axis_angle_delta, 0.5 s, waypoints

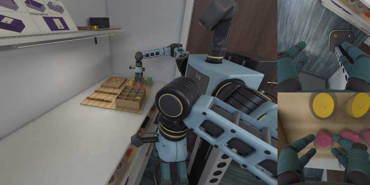R 332 -564 83, 0 0 -100, -32 -95 0, 36, tips 19 -26 131, 19 26 131, -19 26 131, -19 -26 131. L 331 330 209, 0 0 -100, 0 -100 0, 76, tips 19 46 131, 19 -46 131, -19 -46 131, -19 46 131. Base. Camera 423 534 555, -7 -87 -48, -100 8 1

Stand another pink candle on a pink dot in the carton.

right position: 0.0 0.1 0.1; rotation: 0.04 0.38 -0.92 0.6; gripper: 2.7; thumb: 0.0 0.4 -0.1; index: 0.0 -0.6 -0.1; middle: 0.0 -0.7 -0.2; ring: 0.0 0.6 -0.1
left position: 0.0 0.0 0.0; gripper: 7.7; thumb: 0.0 0.0 0.0; index: 0.0 0.0 0.0; middle: 0.0 -0.1 0.0; ring: 0.0 0.0 0.0
base: 0.0 0.0 0.0
